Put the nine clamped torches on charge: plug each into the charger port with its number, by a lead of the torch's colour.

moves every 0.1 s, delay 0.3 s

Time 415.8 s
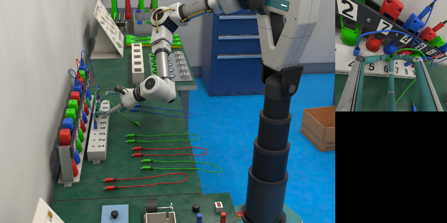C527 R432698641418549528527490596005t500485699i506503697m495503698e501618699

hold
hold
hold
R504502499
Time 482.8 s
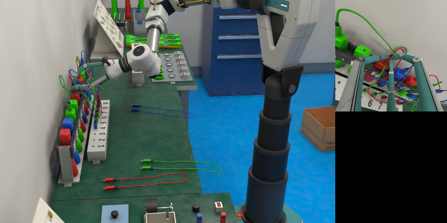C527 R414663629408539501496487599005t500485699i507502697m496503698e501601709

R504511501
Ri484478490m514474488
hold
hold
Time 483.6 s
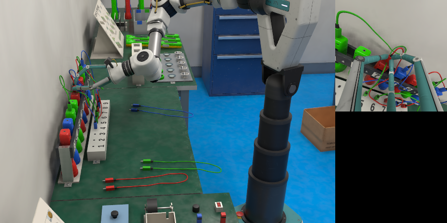C527 R414664629406533499496492600005t500485699i507502697m497503698e501603710

R504512502m516470484
Rt500538483i462481477m533479477
hold
hold
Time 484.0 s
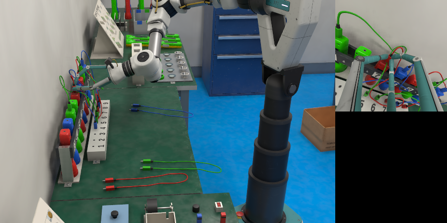C527 R414664629406533498496494600005t500484699i508501697m498503697e502603710

hold
R502511504500501496500
R501511504499501496500
R501511504499500495500
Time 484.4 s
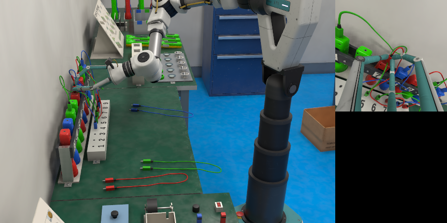C527 R415664628406533498495494600005t500486698i508503697m500504696e502603710

R501512505
hold
hold
R503510504
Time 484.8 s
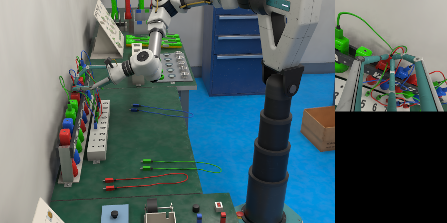C527 R414665629406535497495496600005t500486698i508503697m501504696e502603711

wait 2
R503505504
R503502504t500528489i470484485m523483485
R503501504501501498500t500510497i489494496m508494496
Rt500499500i501500500m500501500
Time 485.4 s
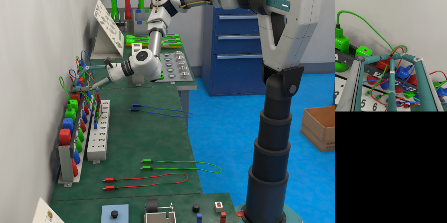C527 R414665629407535497495496600005t500486698i508503697m500504696e502603711

Ri501501500m499501500
Rt500500499i501501500m499501500
Rt500501499i500501500m499501500
R503499501t500500499i502501500m498501500
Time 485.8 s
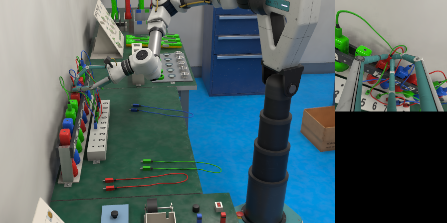C527 R415665629407537497495496600009t500482699i510503697m499505697e502603712

R513494500t500496500i506504501m489504501
R524488500t500495501i506505502m487505502
R540483497t500496501i505505502m489504502
R551482494499500498500t500499500i503503501m494502501
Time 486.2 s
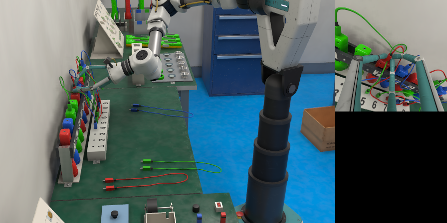C527 R415666630407537498496496600014t500479699i511505697m497506697e503602712

R556485488493504491500t500502500m496500501
R554489482486508482500t500504500
R545493478478514475500
R536497477472519472500t500501500
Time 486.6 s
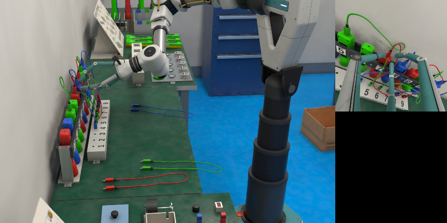C527 R427662629408538497496496600031t500475699i518510699m483511699e504602714

R529500478469524472500e492494490
R526503478469529473500e490494488
R524504477470532474500e489497483
R523506475471534474500
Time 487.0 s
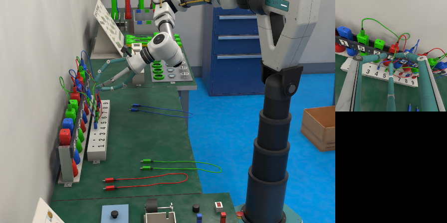C527 R441661623420560498513520597030t500479699i518510699m482510700e502601712

R523508474474536475500
R523510473476538475500
R523511472479540475500
R522513470482541475500
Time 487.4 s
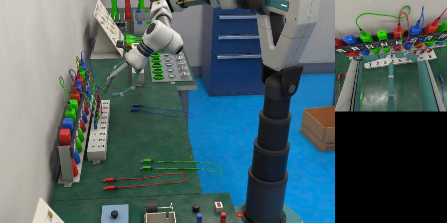C527 R449665616440580499552540575030t500479699i518510699m482510700e499601706

R522514469485542475500
R523515468488543475500
R523516468490544476500
R523517467493545478500
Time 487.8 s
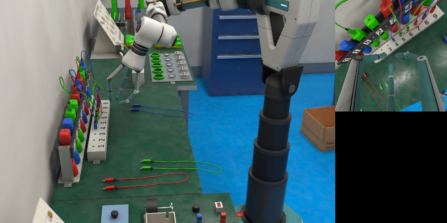C527 R458670607464593500587534535030t500479699i518510699m482510700e495604696

R524519466495547482500
R525521465497548486500
R526522465498549491500
R526522466498550495500
